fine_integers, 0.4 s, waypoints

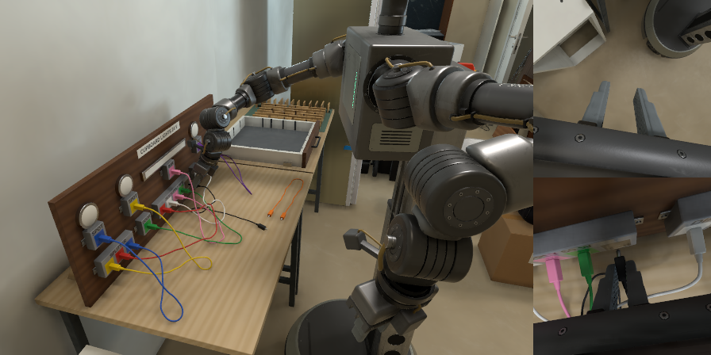R 636 -155 914, 48 -10 -87, -20 -98 0, 12. L 160 589 1102, 13 -22 -97, -88 -48 0, 32. Base. Camera 298 962 1572, 6 -87 -49, -100 -6 0
63570,-15456,91378,29756,-2923,7708,1186,16013,58851,110164,25718,-15332,3382,3183,0,0,0

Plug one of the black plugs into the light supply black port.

65711,-15871,91327,29763,-2919,7718,0,15998,58844,110171,25718,-15332,3381,3183,4,0,2
